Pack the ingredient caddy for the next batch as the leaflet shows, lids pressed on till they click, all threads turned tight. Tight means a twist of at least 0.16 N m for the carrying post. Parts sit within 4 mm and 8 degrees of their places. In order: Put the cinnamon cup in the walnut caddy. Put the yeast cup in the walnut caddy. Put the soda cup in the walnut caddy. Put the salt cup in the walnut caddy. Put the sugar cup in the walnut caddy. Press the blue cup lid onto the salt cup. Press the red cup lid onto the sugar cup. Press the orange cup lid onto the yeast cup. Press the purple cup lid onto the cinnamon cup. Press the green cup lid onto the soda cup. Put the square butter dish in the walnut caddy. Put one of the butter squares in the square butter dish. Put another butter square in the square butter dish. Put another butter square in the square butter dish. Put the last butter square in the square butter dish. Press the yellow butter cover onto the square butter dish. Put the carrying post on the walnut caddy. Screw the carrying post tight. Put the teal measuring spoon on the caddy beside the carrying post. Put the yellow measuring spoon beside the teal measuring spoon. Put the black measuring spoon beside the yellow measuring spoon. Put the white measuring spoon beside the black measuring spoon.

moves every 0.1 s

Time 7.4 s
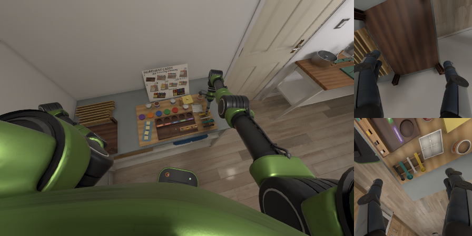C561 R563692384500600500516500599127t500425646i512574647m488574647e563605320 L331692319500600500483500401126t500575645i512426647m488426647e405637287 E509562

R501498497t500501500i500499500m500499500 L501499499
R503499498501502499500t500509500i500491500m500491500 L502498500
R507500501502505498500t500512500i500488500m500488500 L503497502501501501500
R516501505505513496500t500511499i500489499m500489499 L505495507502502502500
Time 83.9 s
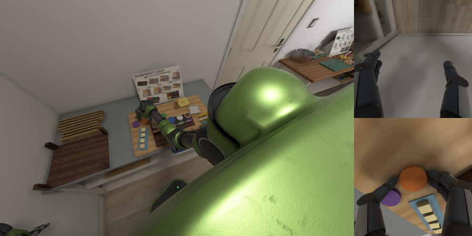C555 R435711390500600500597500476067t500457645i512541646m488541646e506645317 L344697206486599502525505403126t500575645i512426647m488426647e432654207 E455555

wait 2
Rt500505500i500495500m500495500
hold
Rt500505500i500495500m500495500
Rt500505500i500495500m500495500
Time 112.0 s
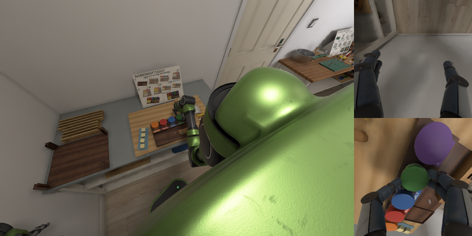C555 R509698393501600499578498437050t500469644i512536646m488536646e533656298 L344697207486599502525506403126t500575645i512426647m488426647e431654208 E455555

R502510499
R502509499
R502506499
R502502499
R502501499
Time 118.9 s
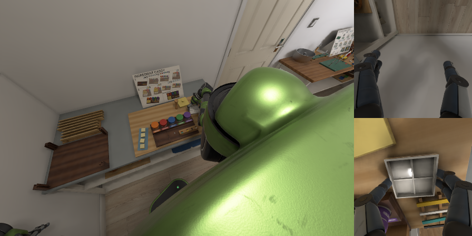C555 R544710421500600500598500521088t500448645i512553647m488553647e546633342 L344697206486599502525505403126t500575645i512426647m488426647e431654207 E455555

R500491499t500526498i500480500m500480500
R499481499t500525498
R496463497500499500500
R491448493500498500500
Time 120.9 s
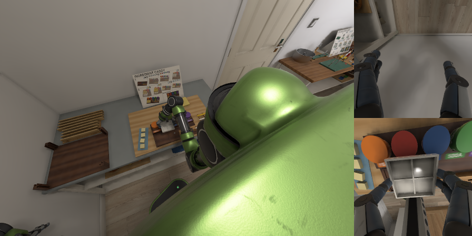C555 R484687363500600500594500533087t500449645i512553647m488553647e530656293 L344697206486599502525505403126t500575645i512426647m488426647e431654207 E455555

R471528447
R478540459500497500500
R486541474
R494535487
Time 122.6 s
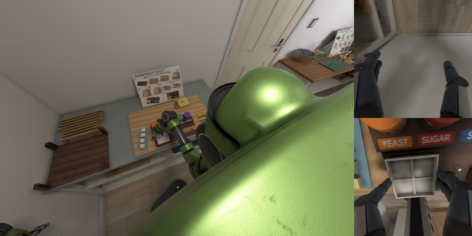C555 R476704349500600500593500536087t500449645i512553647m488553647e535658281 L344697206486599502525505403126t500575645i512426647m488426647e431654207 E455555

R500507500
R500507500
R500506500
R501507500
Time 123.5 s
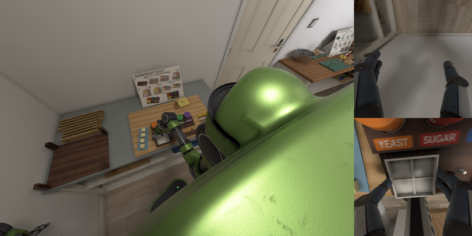C555 R476707350500600501593499536087t500449645i512553647m488553647e535658281 L344697207486599502525505403126t500575645i512426647m488426647e431654207 E455555

hold
Rt500513500i500490500m500490500
R501500500t500501500i500500501m500500501
Rt500499500i500501500m500501500
Rt500497500i500502500m500502500
R501499499t500496500i500503500m500503500
R501498499t500493500i500505500m500505500
R501494499i500505500
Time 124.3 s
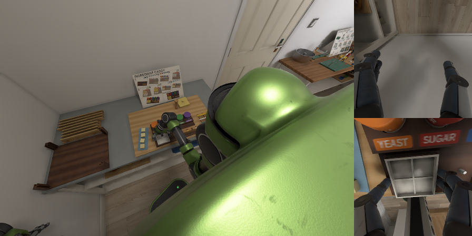C555 R476707350500600500593499536098t500443645i512558647m488558647e535658281 L344697206486599502525505403126t500575645i512426647m488426647e431654207 E455555

R501490500i500501500m500501500
R501486500t500500501i500499500m500499500
R501485500i500498500
R501488500t500501500
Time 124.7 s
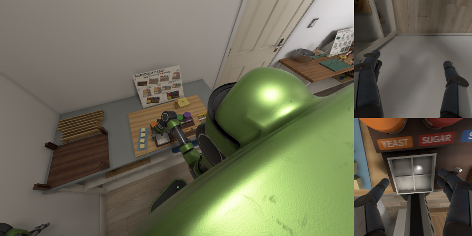C555 R476703350500600501593500536102t500440646i512559647m488559647e535658281 L344697206486599502525505403126t500575645i512426647m488426647e431654207 E455555

hold
R501497499
hold
hold
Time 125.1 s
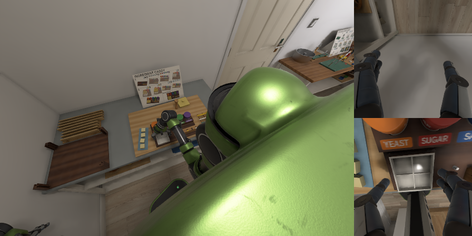C555 R476702349500600500593500536101t500441645i512558647m488559647e534658281 L344697206486599502525505403126t500575645i512426647m488426647e431654207 E455555

hold
R496494502500501500500t500509500i500492500m500492500
R490488505500503500500t500513500i500489500m500488500
R474482512500505500500t500513500i500489500m500488500
R458479519500508500500t500513500i500489500m500488500
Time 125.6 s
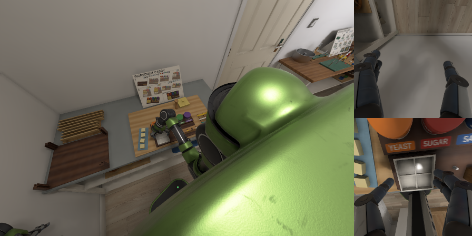C555 R473699351500600500594499533079t500453645i512549647m488548647e533657284 L344697206486599502525505403126t500575645i512426647m488426647e431654207 E455555

R443477526500510500500t500512500i500488500m500488500
R435477529500511500500t500512500i500488500m500488500
R431481531500511501500t500506500i500488500m500488500
R432489530500511501500t500505500i500495500m500495500
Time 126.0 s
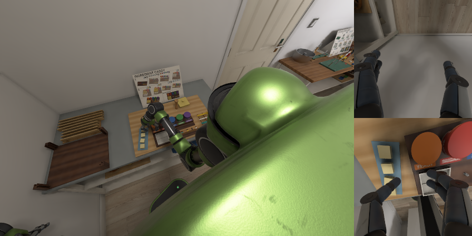C555 R453692360501600500597499522052t500466645i512535647m488534647e522655297 L344697206486599502525505403126t500575645i512426647m488426647e431654207 E455555

R443507525500511501500t500504500i500495500m500495500
R457524518501510501500i500497499
R476532510501507501500t500510498i500492498m500492498
R489530505501505501500t500504499i500497499m500497499
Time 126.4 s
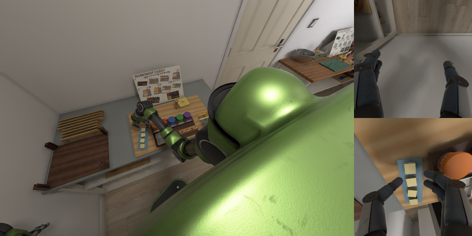C555 R437697367501600500599499511041t500471645i512529646m488528646e512651305 L344697206486599502525505403126t500575645i512426647m488426647e432654207 E455555

R497520502t500498500i500500501m500501500
Ri500502501
Rt500497501m500502501
hold
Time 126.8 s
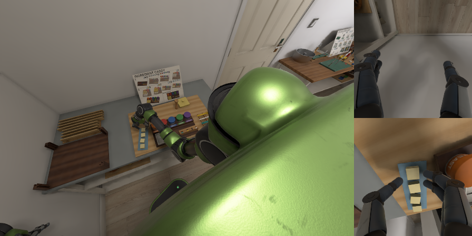C555 R436702367501600500600499509042t500470645i512529646m488529646e512651305 L344697206486599502525505403126t500575645i512426647m488426647e431654207 E455555

hold
hold
R501505500500500501500
R501512501
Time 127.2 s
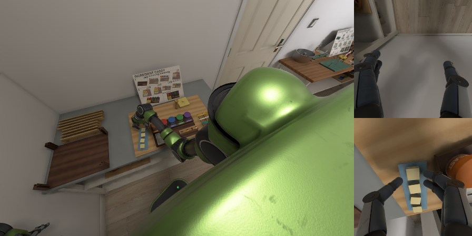C555 R436703367500600500600500509042t500470645i512529646m488529647e512651305 L344697206486599502525505403126t500575645i512426647m488426647e432654207 E455555

R502517501
R501518500
R501513500
hold
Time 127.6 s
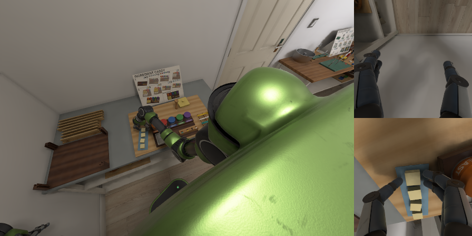C555 R436708368500600500600500509042t500470645i512529646m488529647e512651305 L344697206486599502525505403126t500575645i512426647m488426647e432654207 E455555

hold
hold
hold
Rt500505500i500495500m500495500
hold
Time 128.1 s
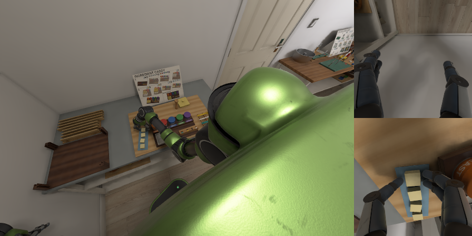C555 R436708368500600500600500509038t500472645i512527646m488527647e512651305 L344697206486599502525505403126t500575645i512426647m488426647e431654207 E455555

Rt500505500i500495500m500495500
Rt500505500i500495500m500495500
Rt500505500i500495500m500495500
Rt500499500i500499500m500495500
Rt500503499i500498499m500498499
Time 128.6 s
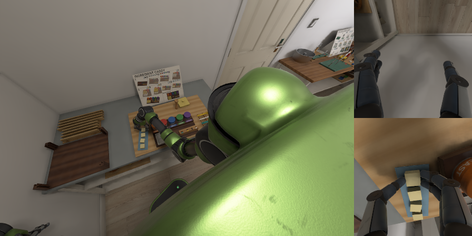C555 R436708368500600500600500509030t500476646i512523647m488522647e512651305 L344697206486599502525505403126t500575645i512426647m488426647e431654207 E455555

hold
R501496500t500505499
R501489500500499500500i500498500m500497499
R505479496500498500500
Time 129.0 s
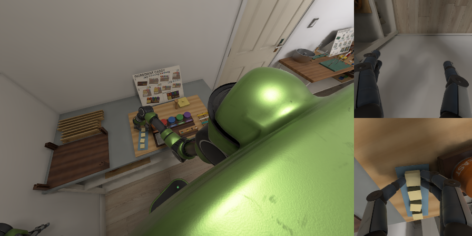C555 R436708368500600500600500509029t500477645i512523646m488523647e512651305 L344697206486599502525505403126t500575645i512426647m488426647e432654207 E455555

R511468491500496500500i500497499
R523467481500494500500
R536474471500492500500
R548485465500491500500
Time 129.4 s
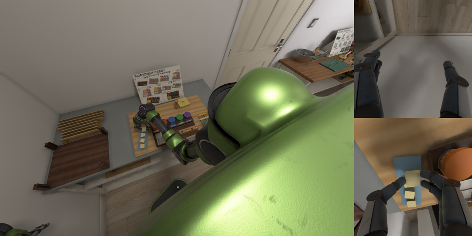C555 R442698363499600500599501515029t500477645i512523646m488523647e517653301 L344697206486599502525505403126t500575645i512426647m488426647e432654207 E455555

R556494467500490500500
R562499475499490500500
R565501488499490500500
R565502498499490499500
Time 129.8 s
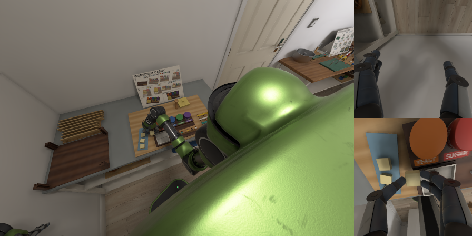C555 R460697354499600500597501526029t500477645i512523646m488523647e528657290 L344697206486599502525506403126t500575645i512426647m488426647e431654207 E455555

R562503506500491499500
R551505508500493499500
R536508507500495499500
R521508504
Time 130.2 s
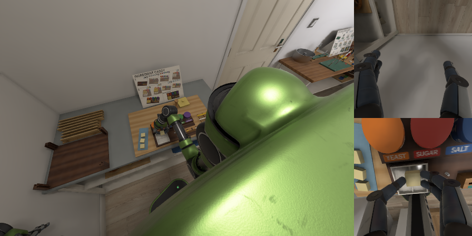C555 R477698356499600500594501534029t500477645i512523646m488523647e532657286 L344697206486599502525505403126t500575645i512426647m488426647e431654207 E455555

hold
R504502500500499500500
R502501500
hold
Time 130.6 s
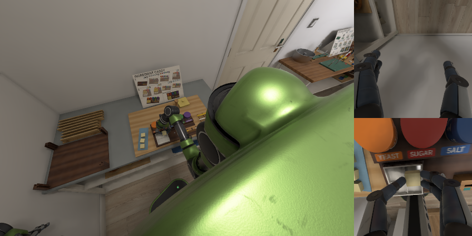C555 R479700357500600500594500535029t500477645i512523646m488523647e532657285 L344697206486599502525505403126t500575645i512426647m488426647e431654207 E455555

hold
R501503500
R501507500501500501500
R501510500
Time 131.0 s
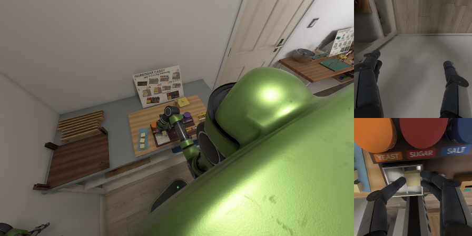C555 R479701357499600500593501536029t500477645i512523646m488523647e533657285 L344697206486599502525505403126t500575645i512426647m488426647e431654207 E455555

R501511500501500501500
R501508500
hold
hold
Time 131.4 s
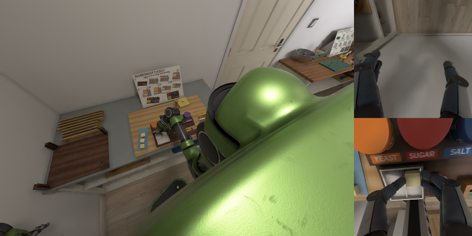C555 R479703357499600501593501536029t500477645i512523646m488522646e533657285 L344697206486599502525505403126t500575645i512426647m488426647e431654207 E455555

hold
Rt500502500i500499500m500499500
Rt500501500i500500501m500500501
Rt500499500i500502500m500502500
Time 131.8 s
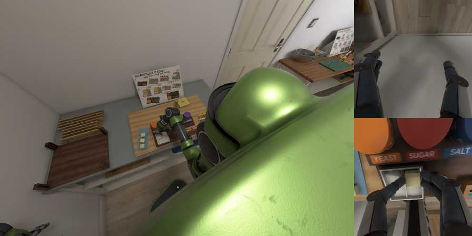C555 R479704357499600501593501536030t500476646i512523647m488522646e533657285 L344697206486599502525505403126t500575645i512426647m488426647e431654207 E455555

R501498499t500497500i500503500m500503500
R500492500t500496500i500504500m500505500
R498485500500501500500t500493500i500507500m500508500
R487478500500503500500
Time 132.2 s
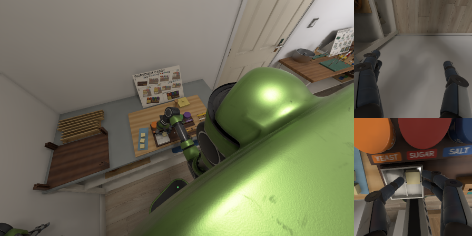C555 R479702357499600501594501535039t500472646i512527647m488527646e533657285 L344697206486599502525505403126t500575645i512426647m488426647e431654207 E455555

R472476499500504500500
R453482498500506500500m500501500
R438490498500507500500
R428496498499508500500
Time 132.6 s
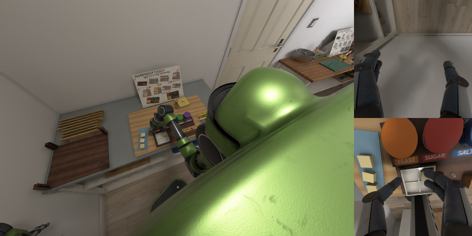C555 R467696357499600501595500530046t500468646i512531647m488531646e529657290 L344697206486599502525505403126t500575645i512426647m488426647e431654207 E455555

R425500497499509500500
R429505497499508500500
R438511497500507500500
R457516498500506501500
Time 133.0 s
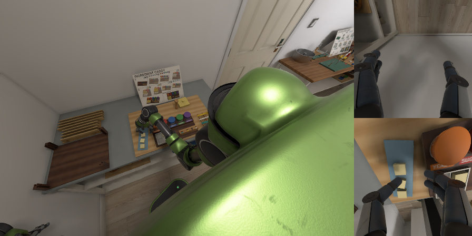C555 R444697356501600500598499521046t500468646i512531647m488531646e519655297 L344697206486599502525505403126t500575645i512426647m488426647e432654207 E455555

R475517499500504501500
R490513499
hold
hold
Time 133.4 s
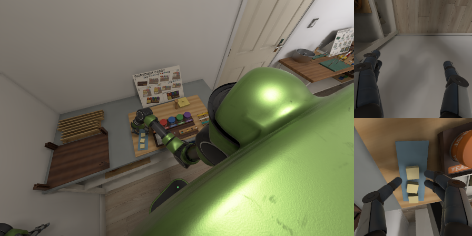C555 R437702356500600500598500518046t500468646i512531647m488531646e516654299 L344697206486599502525505403126t500575645i512426647m488426647e432654207 E455555

hold
hold
R501500500
R501497500501499501500
R502493500503498503500
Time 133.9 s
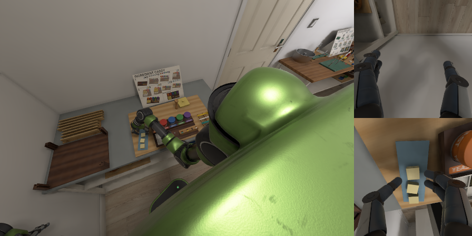C555 R437702356500600501598500518046t500468646i512531647m488531646e516654299 L344697206486599502525505403126t500575645i512426647m488426647e432654207 E455555

R502490499507493506500
R504489498513484511500
R506489498518474513500
R508489498522466513500
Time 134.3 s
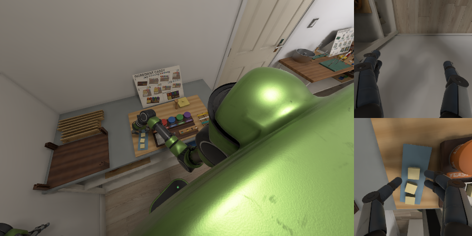C555 R438698356487598513593507537046t500468646i512531647m488531646e521655294 L344697206486599502525505403126t500575645i512426647m488426647e431654207 E455555

R510489498524462510500
R512491498525460506500
R514493499525459502500
R515494500525459498500
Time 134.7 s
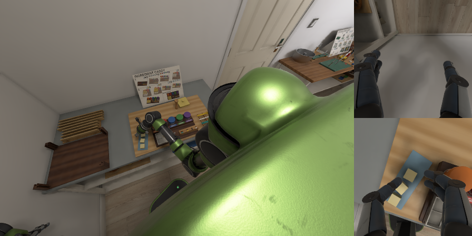C555 R441695356471591531567497574046t500468646i512531647m488531646e527657289 L344697206486599502525505403126t500575645i512426647m488426647e431654207 E455555

R516496499525459495500
R516496499525460493500
R517498499525460491500
R517499500525460489500
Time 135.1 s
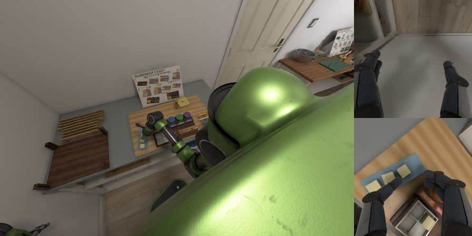C555 R446694356461583540528469591046t500468646i512531647m488531646e529657287 L344697206486599502525505403126t500575645i512426647m488426647e431654207 E455555

R517499500524461487500
R517499500524461485500
R518499500524462483500
R518500500523462482500
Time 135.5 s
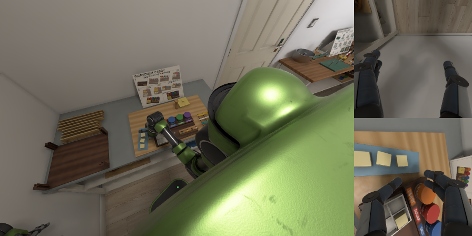C555 R451694356456578544482444581046t500468646i512531647m488531646e531657285 L344697206486599502525505403126t500575645i512426647m488426647e431654207 E455555

R518500500523462481500
R517499500522462480500
R517500500521462479500
R517499500521462478500
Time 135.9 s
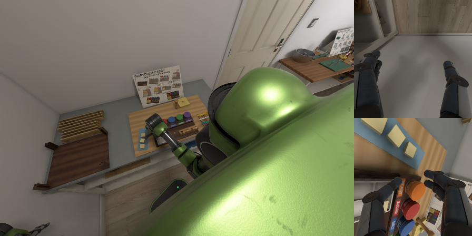C555 R456694357454577544440436549046t500468646i512531647m488531646e533657283 L344697206486599502525505403126t500575645i512426647m488426647e431654207 E455555

R518500500520462477500
R518499500520462477500
R518499501520463477500
R518499500519463477500
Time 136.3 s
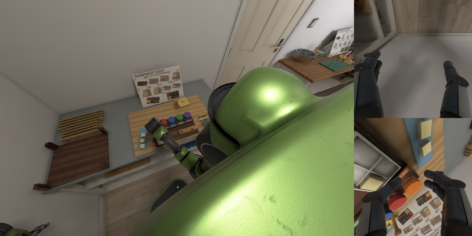C555 R462694357455579542414449504046t500468646i512531647m488531646e536658280 L344697206486599502525505403126t500575645i512426647m488426647e431654207 E455555

R517499501519463476500
R517500500518462475500
R517500501517462475500
R517500500516462475500
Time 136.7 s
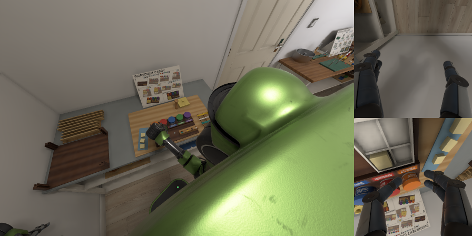C555 R467694357460583540412477458046t500468646i512531647m488531646e541657276 L344697206486599502525505403126t500575645i512426647m488426647e431654207 E455555

R517499501515462475500
R517500500515462475500
R516500501513461475500
R516501501512461475500
